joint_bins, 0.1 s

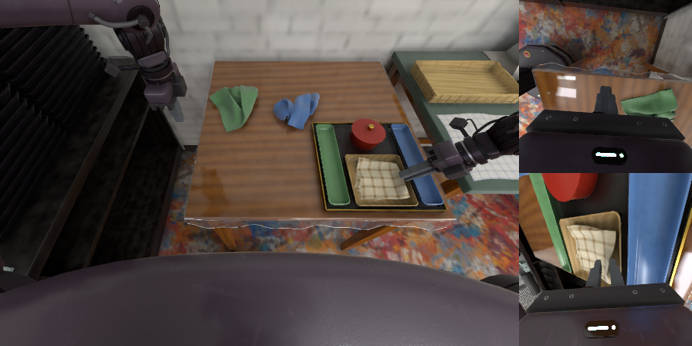R joints 113 85 -126 90 -74 37 -84, 400 -410 748, 1 57 -82, -1 -82 -57, 14. L joints 126 33 -130 93 -70 28 54, 530 217 842, 0 0 -100, 100 -1 0, 0. Torso joints 553. Base. Head 0 60. Camera 122 -2 1247, 50 0 -87, 0 -100 0

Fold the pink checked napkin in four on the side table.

133 129 132 132 120 120 131 34 128 128 128 128 128 128 128 0 128 128 128 128 128 128
